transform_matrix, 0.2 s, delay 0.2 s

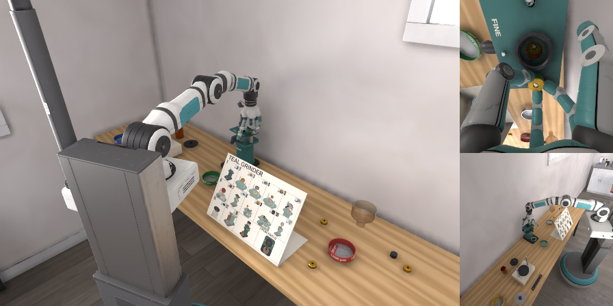R 803 -66 225, 0 0 -100, 2 -100 0, 20, tips 0 -18 143, 89 -29 145, 13 12 143, -9 16 144, -100 -33 140. Base. Camera -613 -573 983, 79 35 -51, 39 -92 -4
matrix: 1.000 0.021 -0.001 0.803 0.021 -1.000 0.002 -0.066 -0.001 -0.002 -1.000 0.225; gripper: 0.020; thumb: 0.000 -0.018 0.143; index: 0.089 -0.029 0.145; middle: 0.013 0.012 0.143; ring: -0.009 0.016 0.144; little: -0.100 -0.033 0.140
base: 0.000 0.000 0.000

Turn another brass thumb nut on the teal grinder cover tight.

matrix: 0.989 0.151 -0.003 0.803 0.151 -0.989 0.000 -0.066 -0.003 -0.001 -1.000 0.226; gripper: 0.006; thumb: 0.000 -0.015 0.141; middle: 0.010 0.010 0.142; ring: -0.007 0.012 0.142; little: -0.100 -0.032 0.141
